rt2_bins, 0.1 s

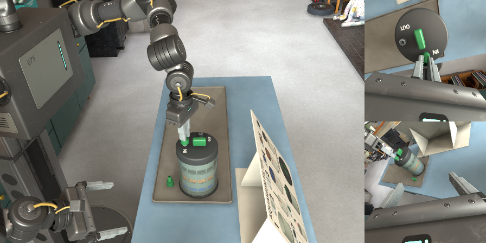R 447 -322 239, 57 66 -49, 55 -75 -37, 110. L 547 -6 225, 0 1 -100, -30 -95 0, 11. Camera 779 -793 901, -23 76 -60, 97 24 -6

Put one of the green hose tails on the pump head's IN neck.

0 128 128 128 128 128 128 0 127 127 128 128 128 108 255
